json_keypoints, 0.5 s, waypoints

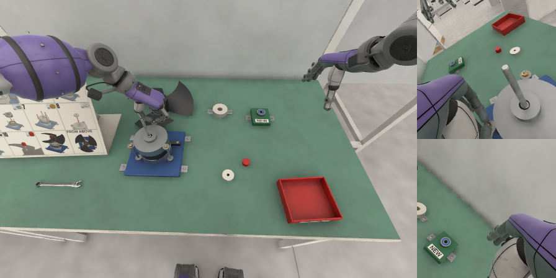R 528 -266 209, 0 0 -100, 97 23 0, 96, tips 15 -12 123, 21 106 124, 4 106 125, -13 107 122. L 480 208 91, -6 6 -100, -12 99 6, 0, tips 17 -35 106, 19 -55 108, 6 -44 63, -10 -42 56. Base. Head 4 55. Camera 115 5 536, 57 4 -82, 8 -100 0
{"right": {"points": [527.4, -265.9, 329.2, 471.0, -278.7, 209.1, 584.0, -252.4, 209.3], "thumb": [15.0, -12.1, 123.0], "index": [21.1, 105.7, 124.2], "middle": [3.9, 106.4, 125.3], "ring": [-12.6, 106.8, 121.6]}, "left": {"points": [487.5, 201.4, 210.8, 478.8, 218.0, 91.8, 481.1, 198.1, 90.6], "thumb": [17.3, -34.7, 106.5], "index": [18.6, -55.1, 108.2], "middle": [6.3, -44.5, 63.5], "ring": [-10.0, -42.0, 56.5]}, "base": [0.0, 0.0, 0.000], "head": [0.075, 0.962]}

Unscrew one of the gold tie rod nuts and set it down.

{"right": {"points": [527.5, -265.4, 329.1, 471.1, -278.3, 209.0, 584.1, -252.1, 209.2], "thumb": [14.9, -12.0, 123.1], "index": [21.1, 105.6, 124.2], "middle": [3.9, 106.3, 125.3], "ring": [-12.6, 106.7, 121.6]}, "left": {"points": [488.3, 211.7, 210.0, 471.7, 218.1, 90.9, 486.9, 205.2, 89.7], "thumb": [17.6, -41.2, 103.5], "index": [19.7, -48.3, 104.6], "middle": [6.3, -44.8, 62.7], "ring": [-9.9, -41.9, 56.6]}}
